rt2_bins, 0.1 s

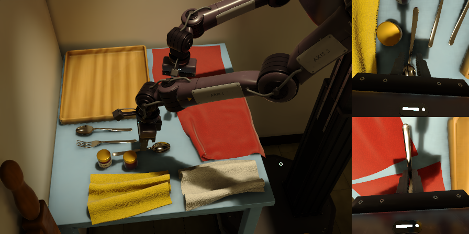R 415 -178 59, 0 0 -100, 98 -22 0, 7. L 559 45 47, 16 1 -99, 4 -100 0, 24. Base. Camera 548 810 1039, -8 -65 -75, -99 12 0

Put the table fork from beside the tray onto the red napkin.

0 116 141 129 128 128 132 242 129 128 126 128 128 128 199 128 128 128
